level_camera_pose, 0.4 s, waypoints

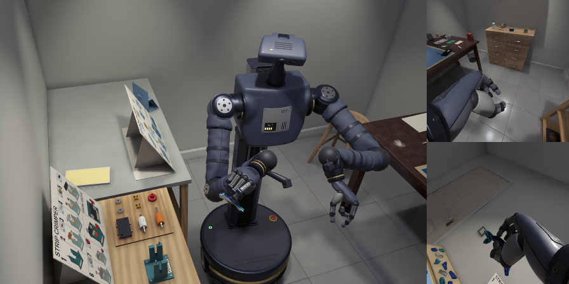R 95 839 784, -61 49 -63, -12 -84 -53, 4, tips 18 32 107, 18 58 108, 7 44 67, -10 41 60, -21 40 55. L 475 1002 871, -28 82 -50, -87 0 49, 9, tips 15 -29 124, 15 -65 125, 7 -43 74, -10 -40 66, -21 -39 60. Base. Camera 1257, 3 62 79, 100 -5 0
R524710446439549437488416447004t500500500i500500500m500500500r500500500l500500500 L619751468472582450413500549009t500500500i500500500m500500500r500500500l500500500 B500500500

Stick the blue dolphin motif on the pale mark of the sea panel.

R523709447439548437487416448001t500502499i501495498 L618750469472582449413500549010t500499500m500500499 B434502460
